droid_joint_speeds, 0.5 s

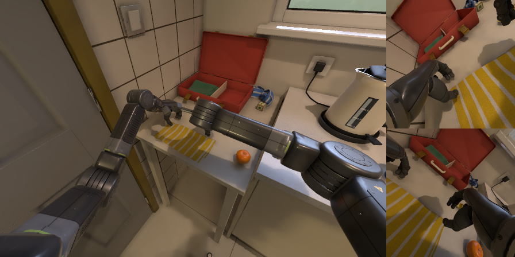R joints 82 3 -80 81 29 -91 85, 585 64 904, 17 1 -99, 97 -20 16, 35, tips 15 21 124, 24 72 125, 6 72 125, -10 40 67, -21 39 60. L joints 50 21 -12 75 41 -73 -16, 659 246 859, 13 -8 -99, -90 40 -15, 35, tips 15 -22 125, 24 -72 125, 6 -72 125, -9 -40 66, -22 -39 60. Torso joints 243. Base. Head 13 38. Camera 120 21 1337, 71 18 -68, 23 -97 -2

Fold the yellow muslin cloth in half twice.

[-0.08, -0.03, -0.10, 0.33, -0.19, -0.25, 0.21, 0.63, 0.000, 0.000, 0.000, 0.000, 0.000, 0.000, 0.000, 0.000, 0.000, 0.000, 0.000, 0.000, 0.000, 0.000, 0.000, 0.00, 0.00, 0.00, 0.00, 0.00, 0.00, 0.00, 0.64, 0.000, 0.000, 0.000, 0.000, 0.000, 0.000, 0.000, 0.000, 0.000, 0.000, 0.000, 0.000, 0.000, 0.000, 0.000, 0.000, 0.000, 0.000, 0.000, 0.00, 0.00]
